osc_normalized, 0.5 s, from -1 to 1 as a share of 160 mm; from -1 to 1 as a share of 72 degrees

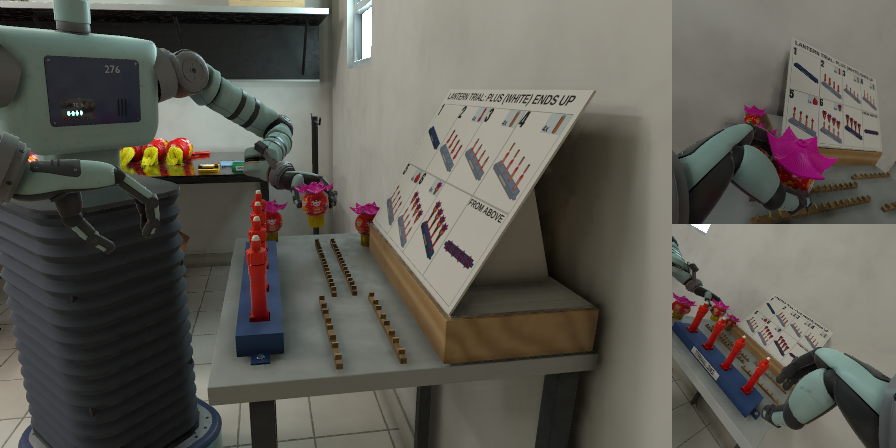R 622 -246 958, -2 45 -89, 47 79 39, 30, tips 13 18 105, 18 60 105, 4 61 105. L 484 235 882, 70 -57 -44, -65 -76 -5, 51, tips 13 -7 105, 18 -70 106, 3 -70 105. Base. Camera 1096 -492 1107, -58 76 -28, 79 61 0

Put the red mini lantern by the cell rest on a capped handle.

[0.002, -0.002, -0.001, 0.000, 0.000, 0.000, 0.25, 0.000, 0.000, 0.000, 0.000, 0.000, 0.000, 0.000, 0.000, 0.000, 0.398, -0.697, 0.336, 0.028, -0.021, 0.032, 0.10, 0.000, 0.000, 0.000, 0.000, 0.000, 0.000, 0.000, 0.000, 0.000, 0.000, 0.000, 0.000]
